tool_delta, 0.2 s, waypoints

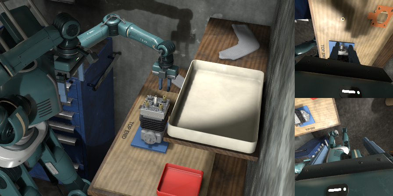R -209 713 1006, 0 100 0, -29 0 -96, 110. L 112 1061 1510, 2 100 -1, 92 -2 -38, 28. Base. Camera 1240, 2 60 80, 100 -3 0

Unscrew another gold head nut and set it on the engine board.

R500500500 L473508456501499546500 B500500500
